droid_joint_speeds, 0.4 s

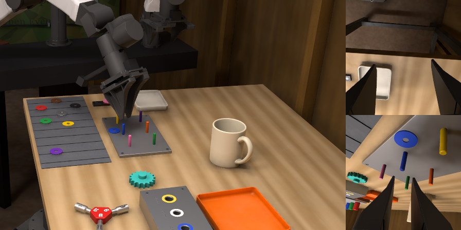R joints 28 55 51 36 97 -1, 603 -35 881, 60 17 -78, -41 91 -11, 24. L joints 18 7 100 73 90 18, 308 207 963, 0 1 -100, -1 100 1, 75. Camera 1799 -567 1493, -79 44 -42, 46 89 7

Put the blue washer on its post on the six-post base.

[-0.13, -0.27, 0.61, -0.33, -0.45, -0.27, 0.46, 0.00, 0.00, 0.00, 0.00, 0.00, 0.00, 0.00]
